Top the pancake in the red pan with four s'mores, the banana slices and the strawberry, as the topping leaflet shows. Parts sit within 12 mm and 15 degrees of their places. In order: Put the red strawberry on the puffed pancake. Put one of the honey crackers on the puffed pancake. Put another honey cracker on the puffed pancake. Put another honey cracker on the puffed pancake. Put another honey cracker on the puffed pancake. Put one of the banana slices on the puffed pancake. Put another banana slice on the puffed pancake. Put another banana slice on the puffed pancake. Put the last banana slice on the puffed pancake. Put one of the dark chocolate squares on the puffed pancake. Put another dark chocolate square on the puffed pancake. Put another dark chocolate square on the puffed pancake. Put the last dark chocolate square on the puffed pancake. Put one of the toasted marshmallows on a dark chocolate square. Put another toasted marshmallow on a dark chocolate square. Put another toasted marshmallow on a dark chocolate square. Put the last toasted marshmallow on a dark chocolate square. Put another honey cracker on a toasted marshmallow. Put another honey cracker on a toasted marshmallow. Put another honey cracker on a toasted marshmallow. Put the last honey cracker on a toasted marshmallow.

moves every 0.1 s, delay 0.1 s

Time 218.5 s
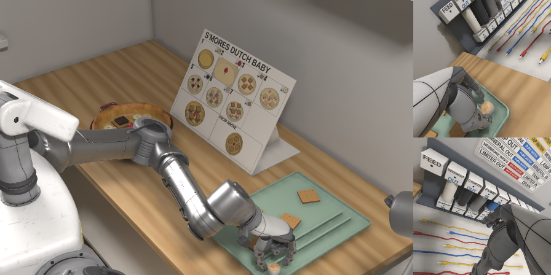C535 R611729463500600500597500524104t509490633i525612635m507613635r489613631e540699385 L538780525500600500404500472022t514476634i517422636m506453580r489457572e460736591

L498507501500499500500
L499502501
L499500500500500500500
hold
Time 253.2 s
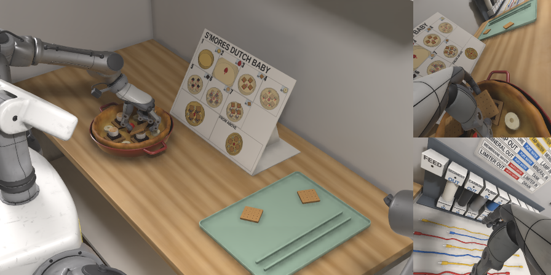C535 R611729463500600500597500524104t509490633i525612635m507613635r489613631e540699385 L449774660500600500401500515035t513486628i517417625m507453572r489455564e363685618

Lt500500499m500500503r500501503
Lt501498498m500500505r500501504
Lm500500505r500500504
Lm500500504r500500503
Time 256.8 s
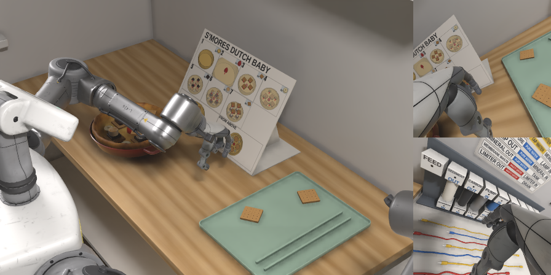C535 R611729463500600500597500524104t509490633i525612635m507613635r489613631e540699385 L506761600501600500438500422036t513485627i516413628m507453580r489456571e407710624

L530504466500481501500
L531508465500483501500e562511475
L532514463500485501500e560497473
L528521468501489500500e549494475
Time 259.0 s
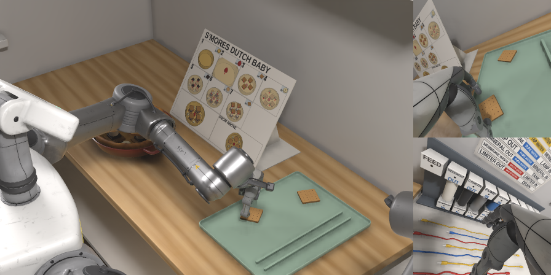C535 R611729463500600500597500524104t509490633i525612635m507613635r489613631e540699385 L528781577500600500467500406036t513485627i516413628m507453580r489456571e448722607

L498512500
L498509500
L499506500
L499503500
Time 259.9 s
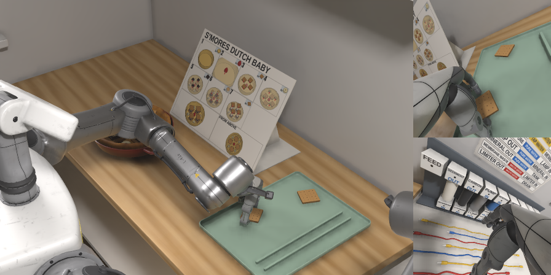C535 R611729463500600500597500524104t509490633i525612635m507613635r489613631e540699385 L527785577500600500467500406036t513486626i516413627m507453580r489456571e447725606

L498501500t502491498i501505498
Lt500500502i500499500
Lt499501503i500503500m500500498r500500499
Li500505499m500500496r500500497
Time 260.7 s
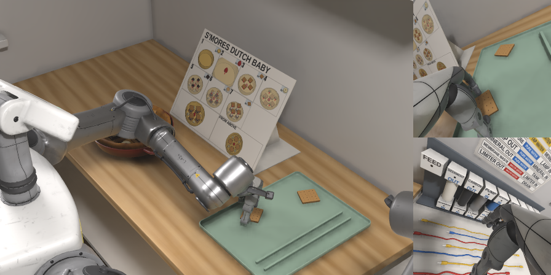C535 R611729463500600500597500524104t509490633i525612635m507613635r489613631e540699385 L527786577500600500467500406029t514481625i517419624m507453576r489456568e447725606

L498487500m500500497r500499497
L498486501t500496499m500499498e502490502
L499486501r500499499
L499486500
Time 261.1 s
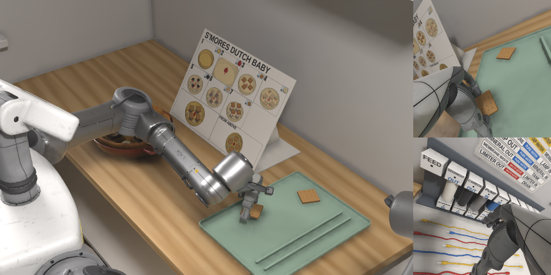C535 R611729463500600500597500524104t509490633i525612635m507613635r489613631e540699385 L527781577500600500467500406028t514481623i517420623m507453572r489456564e447722607

L499491500
hold
hold
hold
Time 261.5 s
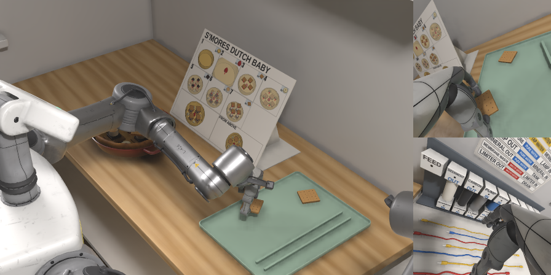C535 R611729463500600500597500524104t509490633i525612635m507613635r489613631e540699385 L527778577500600500467500406029t514481623i517420623m507452572r489455564e448720607

L499489500
L497478501
L489468509e493473510
L480464517e483463517
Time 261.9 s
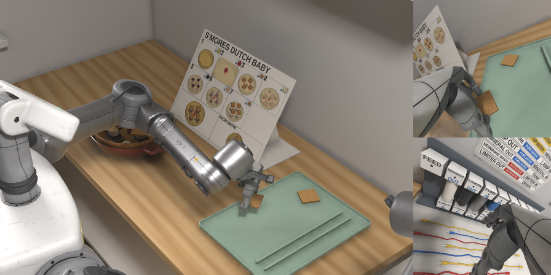C535 R611729463499600500597500524104t509490633i525612635m507613635r489613631e540699385 L527772578500600500467500406029t514481623i517420623m507452572r489455564e448718608

L469470527e469469522
L461482534500498500500e459481523
L457491537500497501500e455488521
L457496537499497501500e451490519
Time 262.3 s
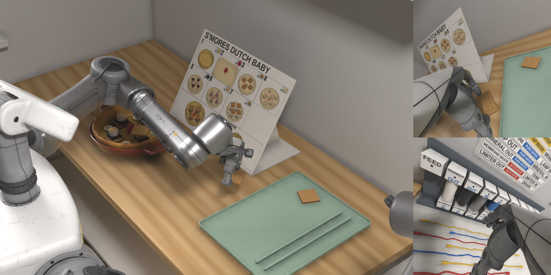C535 R611729463500600500597500524104t509490633i525612635m507613635r489613631e540699385 L513761589501600500469501405029t514481623i517420623m507452572r489455564e435706616

L457499537499497501500e450490516
L457499538500497500500e449489513
L457499538500497500500e448488510
L457500537500497501500
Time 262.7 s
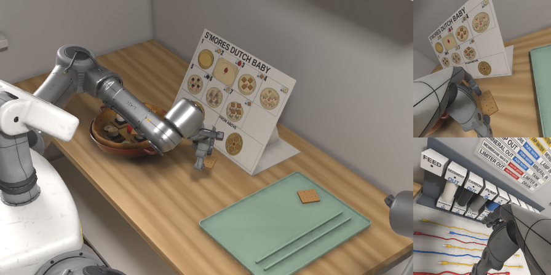C535 R611729463499600500597500524104t509490633i525612635m507613635r489613631e540699385 L495761605501600500473500404029t514481623i517420623m507452572r489455564e412701623

L457500536500497501500
L458499536500497500500
L458499537500497500500
L457499537501497500500
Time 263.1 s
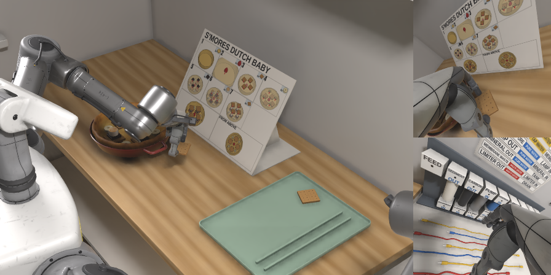C535 R611729463500600500597500524104t509490633i525612635m507613635r489613631e540698385 L477761621500600499477499403029t514481623i517420623m507452572r489455564e390695624

L458499536501497500500
L458499536500497500500
L458499537500497500500
L458499536500497500500
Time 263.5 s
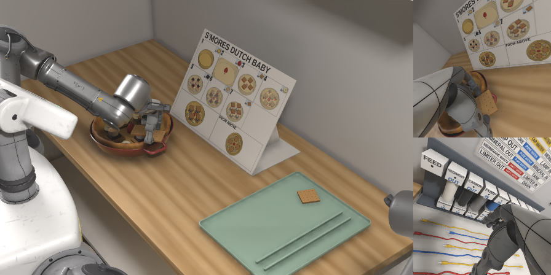C535 R611729463500600500597500524104t509490633i525612635m507613635r489613631e540698385 L459761636500600500481500402029t514481623i517420623m507452572r489455564e370686620

L457499536
L458500536500498500500
L459503535501497500500
L461506533501497500500
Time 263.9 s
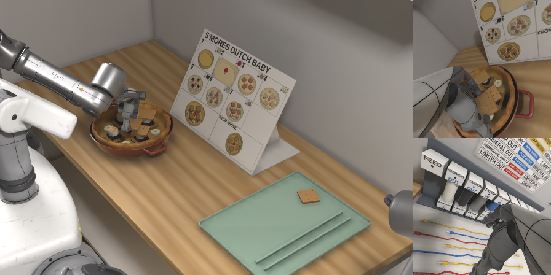C535 R611729463500600500597500524104t509490633i525612635m507613635r489613631e540698385 L441762652500600499484499401029t514481623i517420623m507452572r489455564e357676613

L466510529
L473514523
L483518513
L492520505
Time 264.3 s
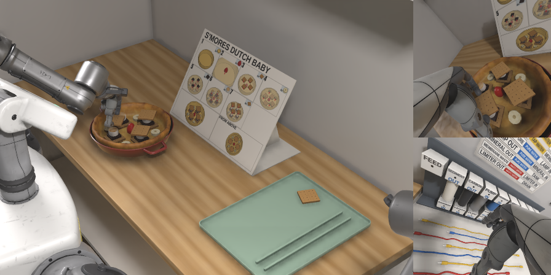C535 R611729463500600500597500524104t509490633i525612635m507613635r489613631e540698385 L428767663499600500486500401029t514481623i517420623m507452572r489455564e352671609

L497517500
L499511499500500499500t501497499
L500504499t500499500i500501500
Lt500500501i500499500
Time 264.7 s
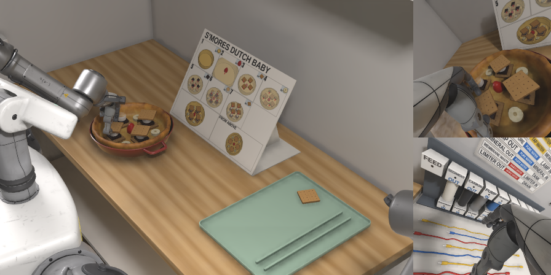C535 R611729464500600500597500524104t509490633i525612635m507613635r489613631e540698385 L427774664500600500486500401029t514481623i517420623m507452572r489455564e353674611

Lt500501501
Lt500501502i500499500
Lt500501502i500499500
Lt499503503i500497502
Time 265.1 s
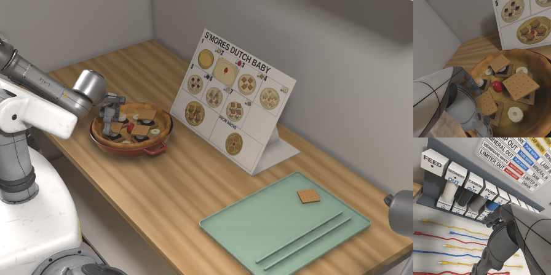C535 R611729463500600500597500524104t509490633i525612635m507613635r489613631e540698385 L427774664500600500486500401031t514482625i517418624m507452572r489455564e353674611

hold
Lt500501500i500496503m500501503r500501503
Lt500500499m500501505r500501505
Lm500500506r500501505
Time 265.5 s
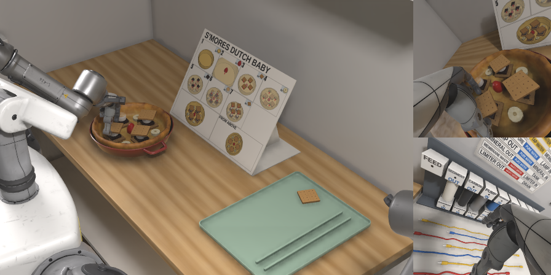C535 R611729463500600500597500524104t509490633i525612635m507613635r489613631e540698385 L427774664500600500486500401035t514484627i517414627m507453574r489456566e353674611

Lt500501500m500500505r500500504
hold
Li499501500
Lr500500501
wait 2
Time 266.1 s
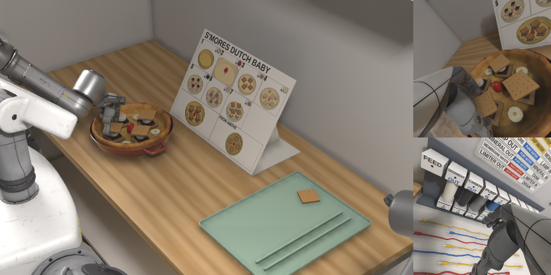C535 R611729463500600500597500524104t509490633i525612635m507613635r489613631e540698385 L427774664500600500486500401035t513485626i516414627m507453580r489456571e353674611

L500499498m500500501
hold
L500499498
hold
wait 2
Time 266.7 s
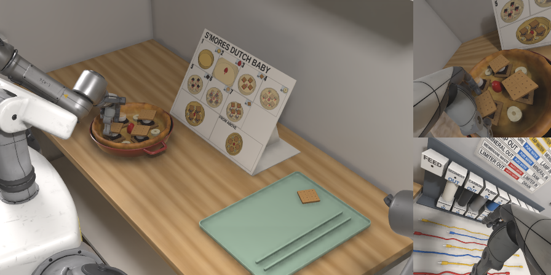C535 R611729463500600500597500524104t509490633i525612635m507613635r489613631e540698385 L427774664500600500486500401036t513485626i516414627m507453580r489456571e353674611

L500489499
L503479497
L516473490
L531472483500499500500
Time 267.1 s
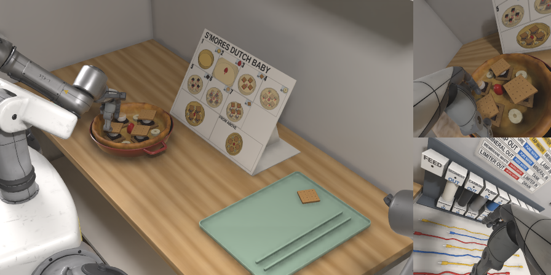C535 R611729464500600500597500524104t509490633i525612635m507613635r489613631e540698385 L429768663500600500486500401036t513485626i516414627m507453581r489456571e352672610

L542480478500498501500
L548489475500498501500
L550496474500497500500
L550498474500496500500e541528520
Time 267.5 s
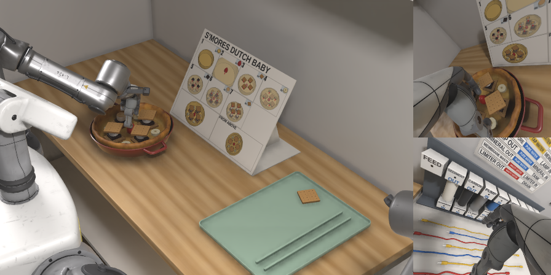C535 R611729463500600500597500524104t509490633i525612635m507613635r489613631e540698385 L447761654500600500489500401036t513485626i516414627m507453581r489456571e358678614

L549499474500496500500
L549498474500496500500i500499501
L549499474500496500500
L550499474500497500500
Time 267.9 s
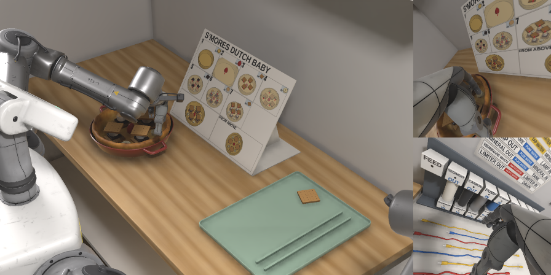C535 R611729463500600500597500524104t509490633i525612635m507613635r489613631e540699385 L469761644500600500495500400036t513485626i516413628m507453581r489456571e376689622

L549500474500497500500
L549499474501496500500e558518502
L549499474501496500500
L549499474500496500500
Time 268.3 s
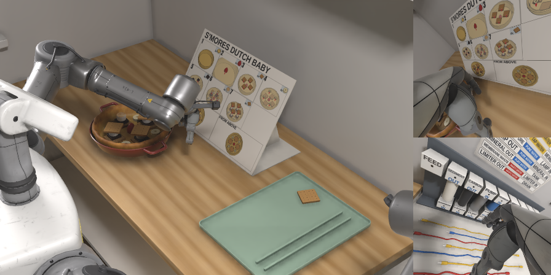C535 R611729463500600500597500524104t509490633i525612635m507613635r489613631e540699385 L490761633500600500501500400036t513485626i516413628m507453581r489456571e399698625

L549499474500496500500
L549499474500496500500
L548500474500497500500e557509481
L548499474501497499500e554506478
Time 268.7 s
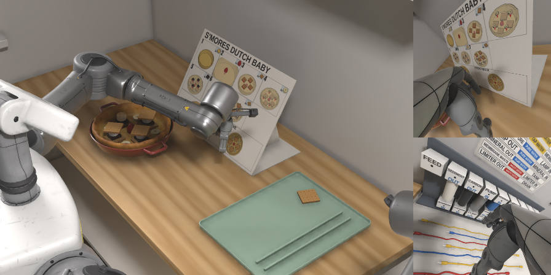C535 R611729463500600500597500524104t509490633i525612635m507613635r489613631e540699385 L512761622499600499507499400036t513485626i516413628m507453581r489456571e424705621

L548498474501496499500e556506473
L548499474500496499500e555507469
L548500475500496499500e551505466
L548501475501497499500e552504461
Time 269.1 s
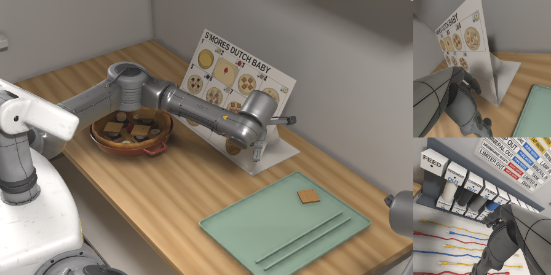C535 R611729463500600500597500524104t509490633i525612635m507613635r489613631e540698385 L533761612499600499513499401036t513485626i516413628m507453581r489456571e447707610

L549501475501497499500e549504456
L548504475501496499500e549505449
L546510476e547505444
L544516478501498499500
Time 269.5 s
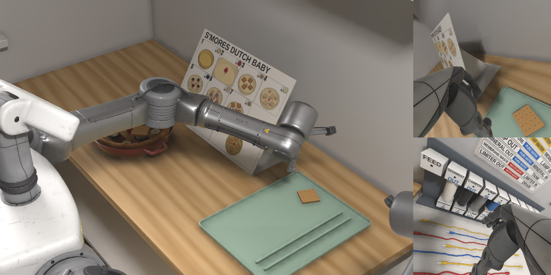C535 R611729463500600500597500524104t509490633i525612635m507613635r489613631e540699385 L555763601498600500518500402036t513485626i516413628m507453581r489456571e468708592

L532525484
L519531490
L507528497
L500519501
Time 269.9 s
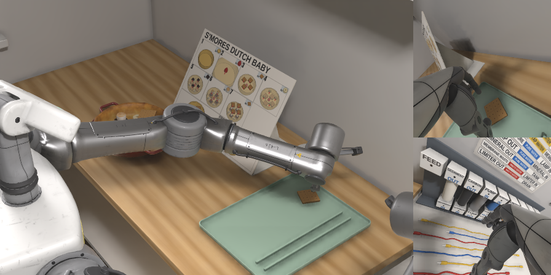C535 R611729463500600500597500524104t509490633i525612635m507613635r489613631e540699385 L568774594498600500520500402036t513485626i516413628m507453581r489456571e482713569

L497510502
hold
L497499500500500499500
hold
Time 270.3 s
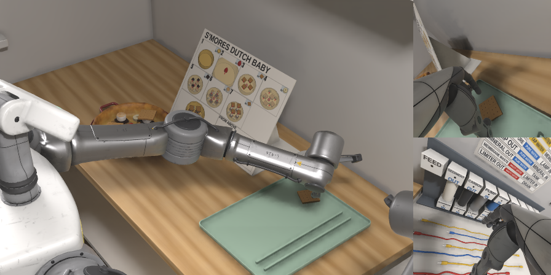C535 R611729463500600500597500524104t509490633i525612635m507613635r489613631e540699385 L568778595499600500519500402036t513485626i516413628m507453581r489456571e483716567

hold
hold
hold
L496499501
L495499501
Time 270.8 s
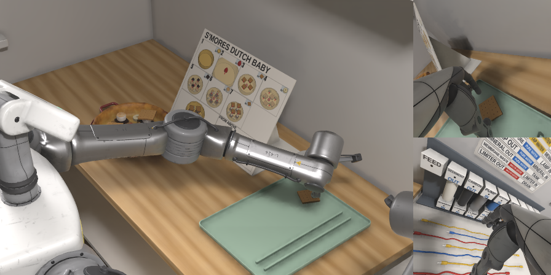C535 R611729463500600500597500524104t509490633i525612635m507613635r489613631e540699385 L568778595500600500519500402036t513485626i516413628m507453581r489456571e483716567

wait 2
L497499500
hold
L497501500
L496505500
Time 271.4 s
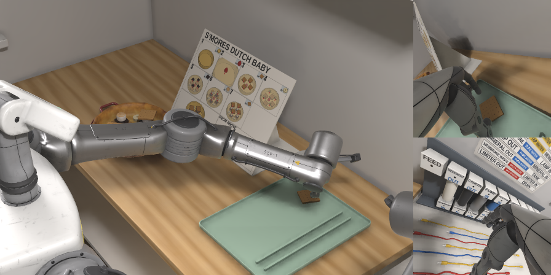C535 R611729463500600500597500524104t509490633i525612635m507613635r489613631e540699385 L567778595500600500519500402036t513485626i516413628m507453581r489456571e482716568

L496509500
L497512500
L497513500
L497511500
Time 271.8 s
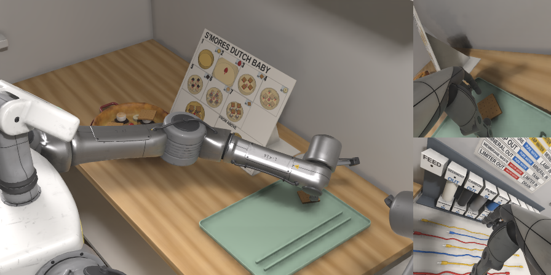C535 R611729463500600500597500524104t509490633i525612635m507613635r489613631e540699385 L567782595500600500519500402036t513485626i516413628m507453581r489456571e482718567

L497508500
L497505500
L497503499
hold
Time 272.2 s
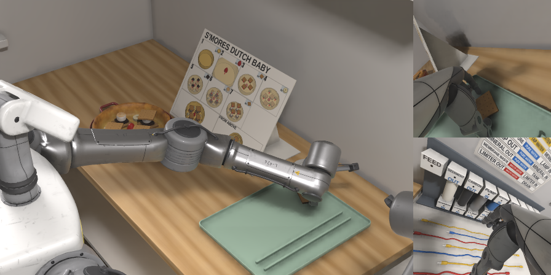C535 R611729463500600500597500524104t509490633i525612635m507613635r489613631e540699385 L567785595500600500520501402036t513485626i516413628m507453581r489456571e483721565

Li501500500
L497503500t501498498i501503498
Lt501494496i501506496
Lt502491497i501509497
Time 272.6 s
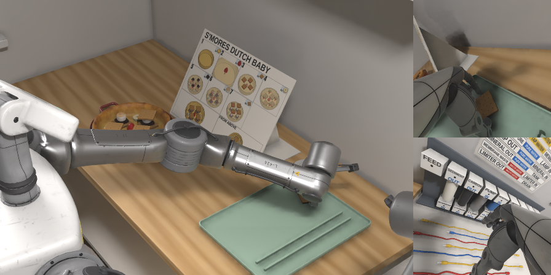C535 R611729463500600500597500524104t509490633i525612635m507613635r489613631e540699385 L567786595500600500519501402034t514484625i516414626m507453581r489456571e483721565

Lt501492498i500505498
Lt499503503i500501500
Lt499501503i500503500m500500497r500500498
Lt499501502r500500497
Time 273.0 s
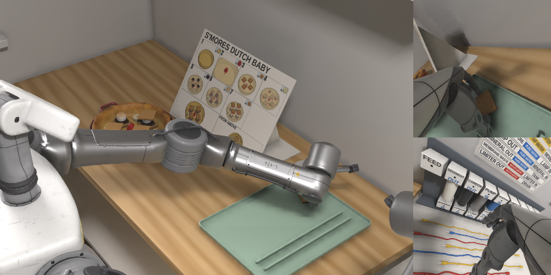C535 R611729463500600500597500524104t509490633i525612635m507613635r489613631e540699385 L567786595500600500519500402029t514480624i516418624m507453580r489456571e483721565

L496499499t499499500i500504498m500500496r500500497
L497498499m500500497r500500497
L497495500t500497498i501504499m500500497r500500497
L497490499t500496498m500500497r500500497
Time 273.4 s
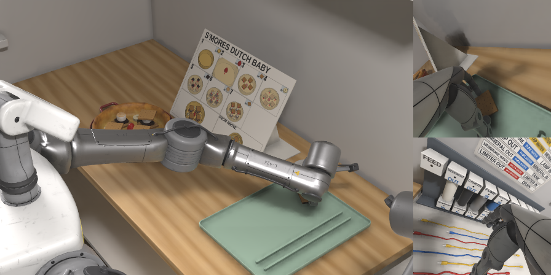C535 R611729463499600500597500524104t509490633i525612635m507613635r489613631e540699385 L567785595500600500519500402029t514481624i517420623m507453575r489456566e483721566

L496486500t500496498m500500497r500499498
L496485500t500496499r500499498
L497485500t500496499
L498487500t500496499m500499499e502491498
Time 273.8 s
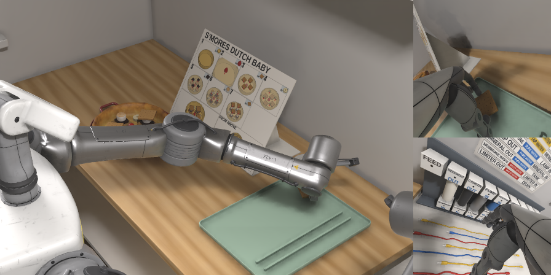C535 R611729463500600500597500524104t509490633i525612635m507613635r489613631e540699385 L567780595500600500519500402028t514481623i517420624m507453572r489455564e482719568

L498492500e502494496
Le502498494
hold
hold
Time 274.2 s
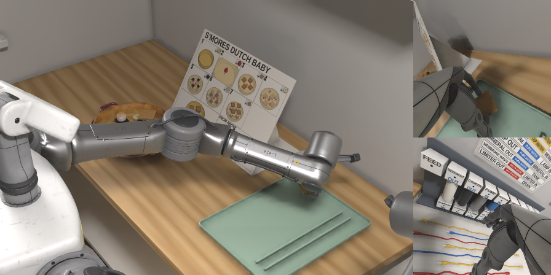C535 R611729463500600500597500524104t509490633i525612635m507613635r489613631e540699385 L567778595500600500519500402029t515481623i517419624m507452571r489455564e482716569

L497489500
L495479501
L487468505
L475464509
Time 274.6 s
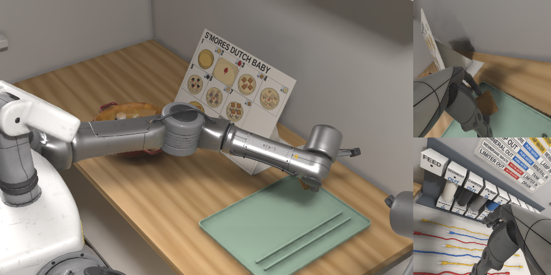C535 R611729463499600500597500524104t509490633i525612635m507613635r489613631e540699385 L566772595500600500519500402029t515481623i517419624m507452571r489455564e481713571

L462470515499501500500
L453482519499502500500
L449491522499503501500e459490548
L448497522499503501500e459483543
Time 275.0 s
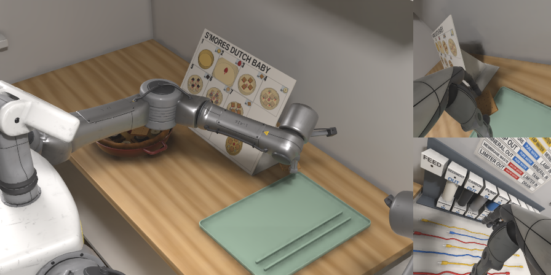C535 R611729463500600500597500524104t509490633i525612635m507613635r489613631e540699385 L551761602501600501517501401029t515481623i517419624m507452571r489455564e468709592

L448499524499503501500e456487539
L449500526499504502500e457494533
L451500528499504502500e456495529
L452500529499503501500
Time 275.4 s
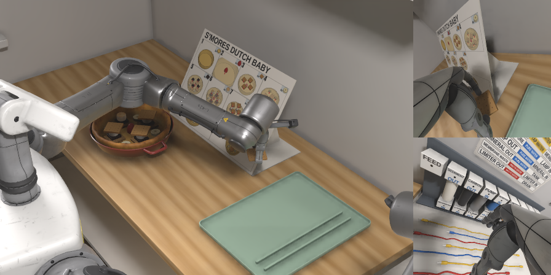C535 R611729463499600500597500524104t509490633i525612635m507613635r489613631e540699385 L530761612501600501511501401029t515481623i517419624m507452571r489455564e448703609

L452501530499503501500
L453498532499504501500
L453500532499504501500
L454500532500503500500e451490514
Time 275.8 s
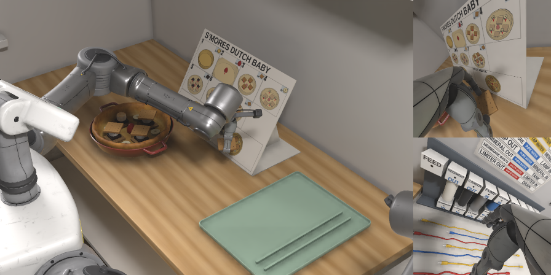C535 R611729463499600500597500524104t509490633i525612635m507613635r489613631e540699385 L509761624500600500506500400029t515481623i517419624m507452571r489455564e427701620

L455499533500503500500e452488510
L456499533500504501500e451493508
L456499533499504501500
L456499533500503500500
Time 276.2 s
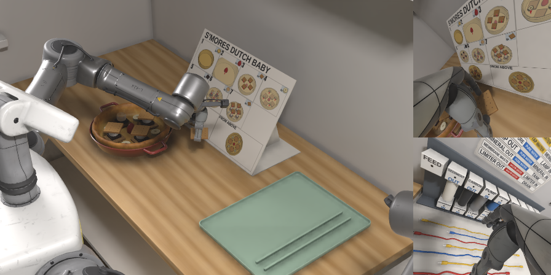C535 R611729463500600500597500524104t509490633i525612635m507613635r489613631e540699385 L491761638500600500500500400029t515481623i517419624m507452571r489455564e405697624

L456500534500503500500
L457499533500504500500
L457499533500504500500
L457499533500503499500
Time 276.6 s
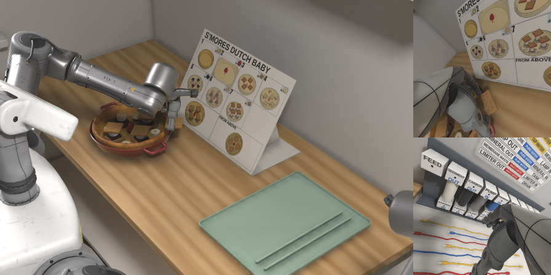C535 R611729463500600500597500524104t509490633i525612635m507613635r489613631e540699385 L472761652499600500495500400029t515481623i517419624m507452571r489455564e384692624

L456499534500503499500
L456499534500504500500
L456499533500504500500
L457500533501503500500
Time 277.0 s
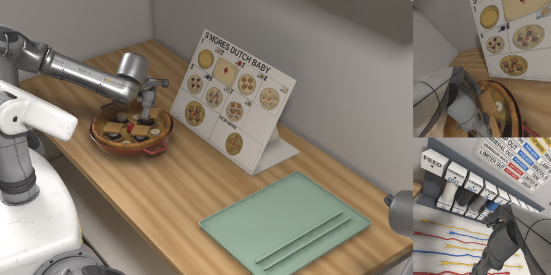C535 R611729463500600500597500524104t509490633i525612635m507613635r489613631e540699385 L453761667500600499489499401029t515481623i517419624m507452571r489455564e369685619

L458503531501502500500
L460506530500502500500
L466510526
L473514521
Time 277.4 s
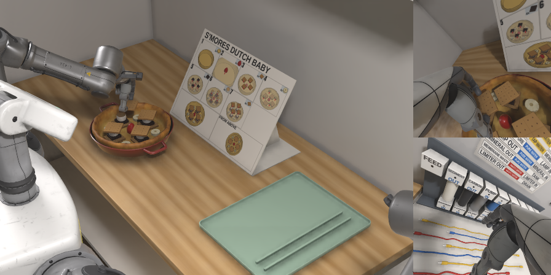C535 R611729463500600500597500524104t509490633i525612635m507613635r489613631e540699385 L436764680499600499486499401029t515481623i517419624m507452571r489455564e359680615

L483518512
L493519504501500499500
L498516499
L499510499t500497499
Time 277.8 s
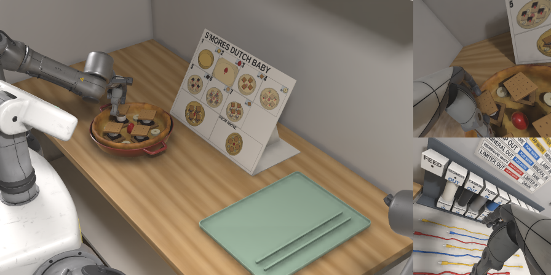C535 R611729464500600500597500524104t509490633i525612635m507613635r489613631e540699385 L430772685500600499485499401029t515481623i517419624m507452571r489455564e358681615

L499505499t500499500i500501500
Lt500500501i500499500
Lt500501501
Lt500501502i500499500
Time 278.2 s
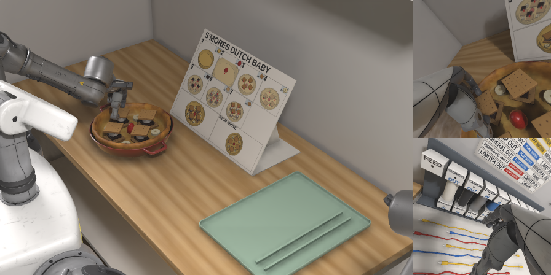C535 R611729464500600500597500524104t509490633i525612635m507613635r489613631e540699385 L430774685500600500485500401030t514481623i517418624m507452571r489455564e359682615

Li500499500
Lt499505504i500497502
Lt500502502
Lt500501501i500496503m500501503r500501502
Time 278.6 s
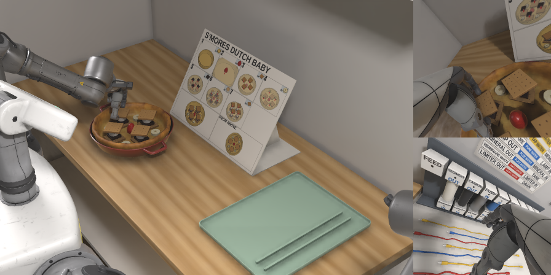C535 R611729463500600500597500524104t509490633i525612635m507613635r489613631e540699385 L430774685500600500486500401035t513485627i517416625m507452571r489455564e359682615

Lt500500499m500501505r500501505
Lm500500506r500501506
Lm500500505
Li499501500r500500503
